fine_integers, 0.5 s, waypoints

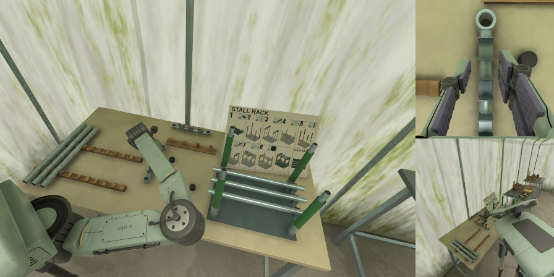R 659 147 52, 38 22 -90, 50 -86 0, 37. Base. Camera 313 -408 781, 57 44 -70, 67 -74 9
65881,14652,5227,-28481,-7687,-6597,3704,0,0,0

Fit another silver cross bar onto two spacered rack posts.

65791,14640,2945,-28558,-7736,-6593,3704,4,-1,0
